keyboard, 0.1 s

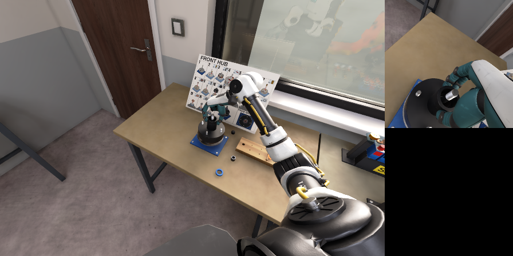R 88 509 526, -7 99 -12, -86 1 52, 37, tips 14 20 124, 24 71 125, 6 71 125, -10 43 56, -22 42 51. Base. Head -27 46. Camera 653, 0 73 68, 100 0 0

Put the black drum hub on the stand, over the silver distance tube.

> a1 x15
